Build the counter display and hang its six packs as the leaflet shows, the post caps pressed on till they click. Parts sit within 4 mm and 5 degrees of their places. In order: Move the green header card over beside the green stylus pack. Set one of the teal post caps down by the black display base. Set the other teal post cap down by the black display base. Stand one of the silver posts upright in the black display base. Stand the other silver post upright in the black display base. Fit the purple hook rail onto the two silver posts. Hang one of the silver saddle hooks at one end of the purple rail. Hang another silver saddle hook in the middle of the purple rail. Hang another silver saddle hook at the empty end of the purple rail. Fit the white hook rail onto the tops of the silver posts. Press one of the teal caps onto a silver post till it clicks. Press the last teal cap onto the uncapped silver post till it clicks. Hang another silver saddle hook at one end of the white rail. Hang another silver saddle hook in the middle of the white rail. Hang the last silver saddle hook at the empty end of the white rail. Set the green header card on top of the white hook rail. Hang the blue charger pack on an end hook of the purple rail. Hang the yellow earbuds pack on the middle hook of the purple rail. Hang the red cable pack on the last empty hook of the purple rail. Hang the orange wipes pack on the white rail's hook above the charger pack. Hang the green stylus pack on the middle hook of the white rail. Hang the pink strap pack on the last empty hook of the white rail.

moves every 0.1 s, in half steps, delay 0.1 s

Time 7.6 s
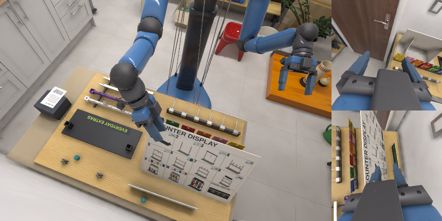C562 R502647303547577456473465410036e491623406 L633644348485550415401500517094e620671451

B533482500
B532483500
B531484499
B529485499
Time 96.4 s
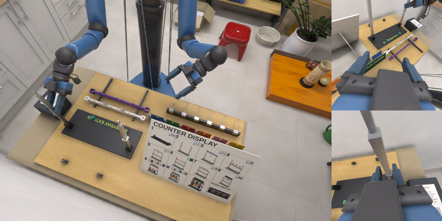C562 R389678342472557423406499533032e418670462 L514665365424556467461500592094e537672450

R525476542503492501500
R534490537505484503500
R544506530508476504500
R549518521509468503500
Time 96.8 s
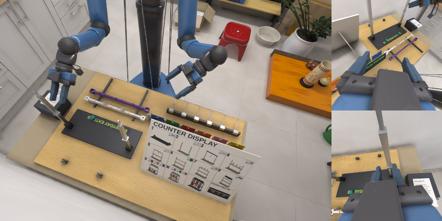C562 R394673351477559422404498527032e419672468 L514665366424556467461500592094e537672450

R553524518509466503500
R553524518510466505500
R554524522510466505500
R554524522509464503500
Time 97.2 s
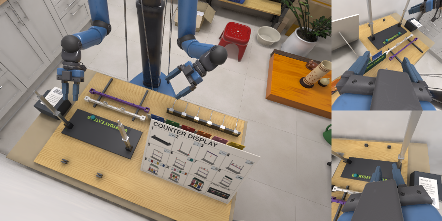C562 R406678355494564423400493502032e420673472 L514665365424556467461500592094e537672450

R553524520509464503500
R551526521510466505500
R552526523510466505500
R552524523509466503500
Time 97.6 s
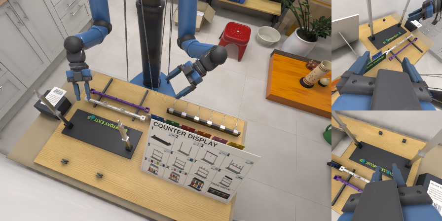C562 R418683360512569429404491475032e421674474 L514665366424556467461500592094e537672450

R552524523509466503500
R552524523510464505500
R552524523510464505500
R552524523510466505500
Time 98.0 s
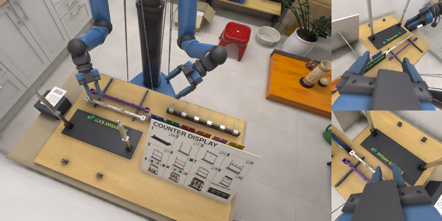C562 R429689364527575440414491450032e421674474 L514665366424556467461500592094e537672450

R551524525510466505500
R551524525509466503500
R550522523509466503500
R549522526510464505500
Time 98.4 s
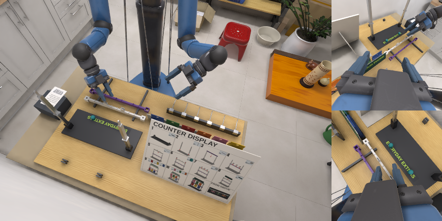C562 R441694369538580454430492429032e422673472 L514665366424556467461500592094e537672450

R549524526510466505500
R548524524510466505500
R544528523510468505500
R539536521509472503500
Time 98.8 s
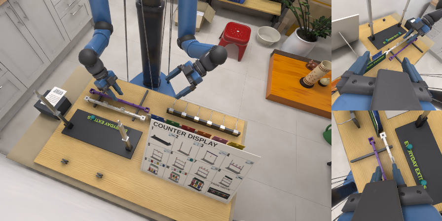C562 R452700375545585472452496412032e424672468 L514665366424556467461500592094e537672450

R528538514505480503500
R511534509503490501500
R503522503
R500510500
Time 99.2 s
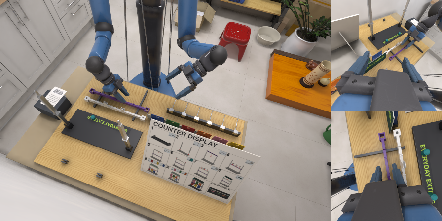C562 R458708378547587483466500406032e425672466 L514665365424556467461500592094e537672450

hold
hold
hold
hold
R501512502
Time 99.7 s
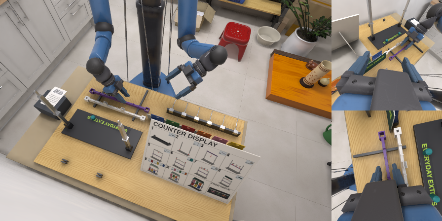C562 R458709378547587483466500406032e425672466 L514665366424556467461500592094e537672450

R501526502
R498536501
R498540501
R500536500
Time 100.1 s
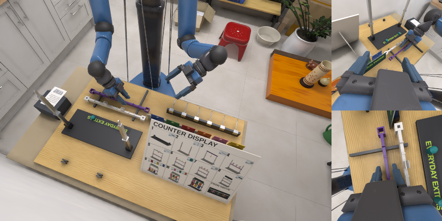C562 R458715378547587483466500406032e425672467 L514665366424556467461500592094e537672450

R500528500
R500514500
hold
hold
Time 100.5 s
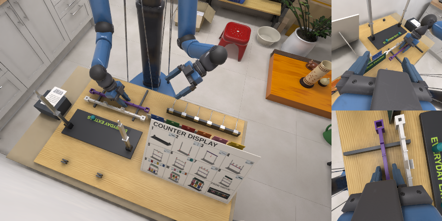C562 R458720378547587483466500406032e425672468 L514665366424556467461500592094e537672450

R500498500500500500468
hold
hold
hold
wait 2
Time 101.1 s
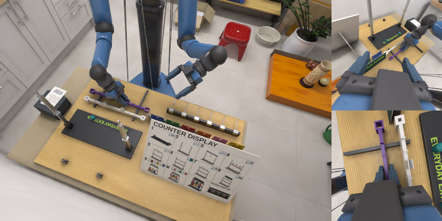C562 R458720378547587483466500406010e425672468 L514665366424556467461500592094e537672450

hold
hold
R500486500
R502472499
R501460497
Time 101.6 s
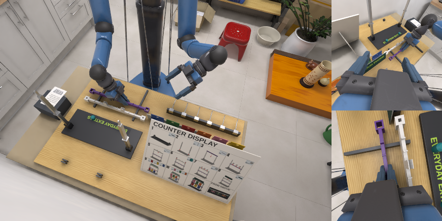C562 R458719378547587483466500406009e425672468 L514665366424556467461500592094e537672450

R499450498
R497442491
R494440481
R488432464
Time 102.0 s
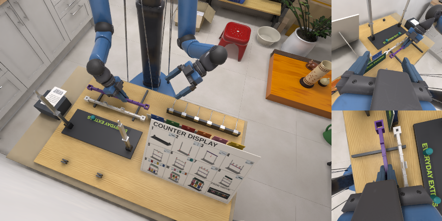C562 R458709377547587483466500406009e425671465 L514665366424556467461500592094e537672450

R482420447
R480416439
R479414437
R479414437
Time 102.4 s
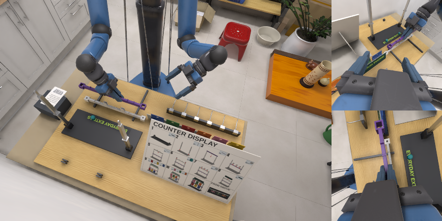C562 R454692366547587483466500406009e424666452 L514665366424556467461500592094e537672450

R477414438
R478414440
R480412439
R480414439
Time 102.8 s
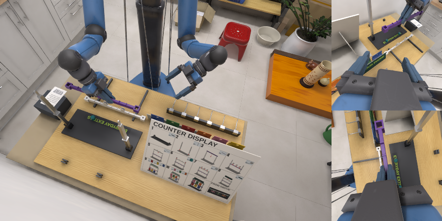C562 R449673353547587483467500406009e422655435 L514665366424556467461500592094e537672450

R480414439
R480412439
R478414440
R478416442
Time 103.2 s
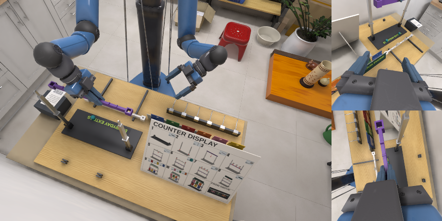C562 R444654339547587483467500406009e420640420 L514665365424556467461500592094e537672450

R481422445498500501500
R485442456
R487468468
R492494482
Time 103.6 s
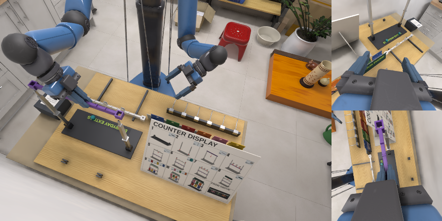C562 R440638327547587483467500406009e417622409 L514665365424556467461500592094e537672450

R497512492
R499512498
hold
hold
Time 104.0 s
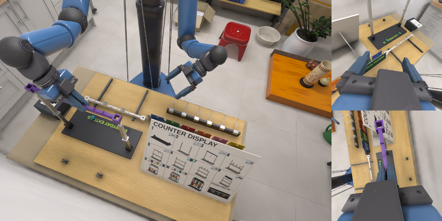C562 R439639325547587483467500406009e417619408 L514665366424556467461500592094e537672450

hold
R501500502
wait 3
R501500502
R501504502502500499500
R501510502
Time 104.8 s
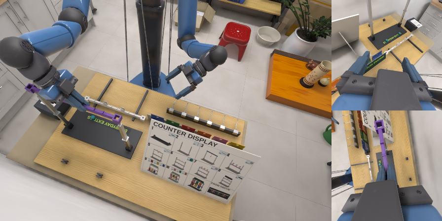C562 R439639325547587483467499406009e417619408 L514665365424556467461500592094e537672450

R501510502
R501510502
R501510502
R501510502
